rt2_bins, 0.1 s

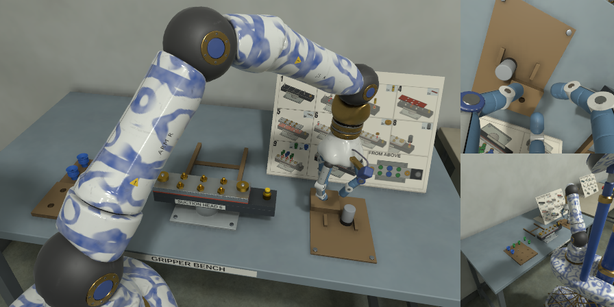R 357 -429 957, -1 1 -100, 26 97 1, 38, tips 0 -27 147, 23 13 146, -23 13 146. Base. Camera -243 -196 1494, 81 -1 -59, 0 -100 1

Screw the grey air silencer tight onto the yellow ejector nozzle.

0 127 117 123 129 128 141 186 128 128 128 128 128 128 128 128 128 128 128 128
